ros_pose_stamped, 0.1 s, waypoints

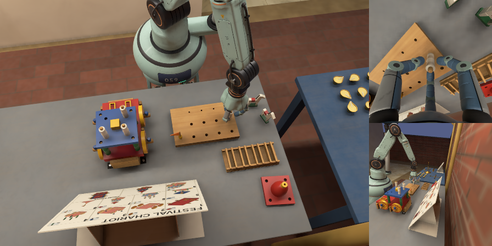R 304 180 69, 0 0 -100, 94 34 0, 29, tips 0 -23 147, 20 12 146, -19 11 146. Base. Camera 777 -63 968, -45 6 -89, 15 99 -1
pose: {position: {x: 0.3035, y: 0.1805, z: 0.0695}, orientation: {x: -0.575, y: -0.818, z: 0.002, w: 0.002}}
gripper: {position: 0.0293}
thumb: {thumb_x: 0.0000, thumb_y: -0.0226, thumb_z: 0.1467}
index: {index_x: 0.0196, index_y: 0.0118, index_z: 0.1465}
middle: {middle_x: -0.0195, middle_y: 0.0111, middle_z: 0.1463}
base: {forward: 0.0000, left: 0.0000, turn_left: 0.000}

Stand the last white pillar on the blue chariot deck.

pose: {position: {x: 0.3036, y: 0.1805, z: 0.0697}, orientation: {x: -0.576, y: -0.817, z: 0.001, w: 0.002}}
gripper: {position: 0.0140}
thumb: {thumb_x: 0.0000, thumb_y: -0.0136, thumb_z: 0.1467}
index: {index_x: 0.0128, index_y: 0.0072, index_z: 0.1466}
middle: {middle_x: -0.0127, middle_y: 0.0076, middle_z: 0.1464}
